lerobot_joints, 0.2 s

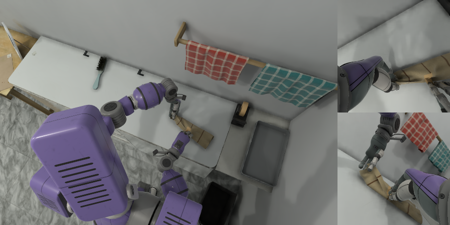R joints 12 14 -45 105 -66 -60 80, 430 -69 828, 59 -13 -80, 78 -18 60, 0, tips 16 42 125, 23 51 126, 4 47 125, -13 47 121. L joints 81 11 -75 50 73 -81 41, 500 27 840, -70 -13 -70, -71 1 70, 0, tips 15 -36 126, 22 -49 125, 4 -49 126, -13 -47 122. Torso joints 484. Base. Camera 144 -190 1965, 30 21 -93, 39 -92 -8
{"right_j1.pos": 12.3, "right_j2.pos": 13.6, "right_j3.pos": -44.7, "right_j4.pos": 105.3, "right_j5.pos": -66.4, "right_j6.pos": -60.4, "right_j7.pos": 79.7, "right_grip.pos": 0, "right_thumb_x.pos": 15.5, "right_thumb_y.pos": 42.0, "right_thumb_z.pos": 125.5, "right_index_x.pos": 22.6, "right_index_y.pos": 51.4, "right_index_z.pos": 126.0, "right_middle_x.pos": 3.5, "right_middle_y.pos": 46.6, "right_middle_z.pos": 125.1, "right_ring_x.pos": -13.0, "right_ring_y.pos": 47.4, "right_ring_z.pos": 121.2, "left_j1.pos": 81.3, "left_j2.pos": 10.6, "left_j3.pos": -75.1, "left_j4.pos": 50.0, "left_j5.pos": 72.9, "left_j6.pos": -81.4, "left_j7.pos": 41.2, "left_grip.pos": 0, "left_thumb_x.pos": 15.4, "left_thumb_y.pos": -35.6, "left_thumb_z.pos": 125.7, "left_index_x.pos": 21.7, "left_index_y.pos": -49.4, "left_index_z.pos": 125.3, "left_middle_x.pos": 4.1, "left_middle_y.pos": -48.5, "left_middle_z.pos": 126.3, "left_ring_x.pos": -12.9, "left_ring_y.pos": -47.4, "left_ring_z.pos": 121.8, "t1.pos": 483.6, "forward.pos": 0.0, "left.pos": 0.0, "turn_left.pos": 0.0}

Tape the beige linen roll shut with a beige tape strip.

{"right_j1.pos": 13.0, "right_j2.pos": 12.9, "right_j3.pos": -43.1, "right_j4.pos": 107.2, "right_j5.pos": -59.3, "right_j6.pos": -61.7, "right_j7.pos": 73.7, "right_grip.pos": 0, "right_thumb_x.pos": 16.0, "right_thumb_y.pos": 57.5, "right_thumb_z.pos": 120.1, "right_index_x.pos": 20.4, "right_index_y.pos": 40.4, "right_index_z.pos": 121.7, "right_middle_x.pos": 4.1, "right_middle_y.pos": 43.2, "right_middle_z.pos": 123.1, "right_ring_x.pos": -12.9, "right_ring_y.pos": 47.2, "right_ring_z.pos": 121.1, "left_j1.pos": 81.3, "left_j2.pos": 10.5, "left_j3.pos": -75.1, "left_j4.pos": 49.9, "left_j5.pos": 72.9, "left_j6.pos": -81.5, "left_j7.pos": 41.2, "left_grip.pos": 0, "left_thumb_x.pos": 15.7, "left_thumb_y.pos": -47.3, "left_thumb_z.pos": 122.2, "left_index_x.pos": 21.0, "left_index_y.pos": -44.7, "left_index_z.pos": 123.5, "left_middle_x.pos": 4.0, "left_middle_y.pos": -44.4, "left_middle_z.pos": 124.1, "left_ring_x.pos": -12.9, "left_ring_y.pos": -47.4, "left_ring_z.pos": 121.8, "t1.pos": 483.5, "forward.pos": 0.0, "left.pos": 0.0, "turn_left.pos": 0.0}
